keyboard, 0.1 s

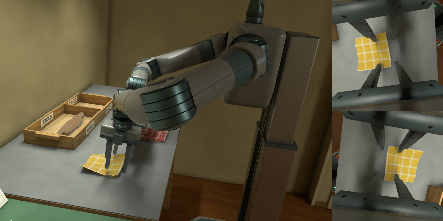R -107 564 1055, -12 99 -11, -99 -11 11, 50. L -118 564 952, -9 99 13, 99 10 -11, 50. Base. Camera 604, 3 34 94, 99 -10 0

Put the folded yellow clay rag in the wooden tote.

R> a1 f3 L> f4 w1
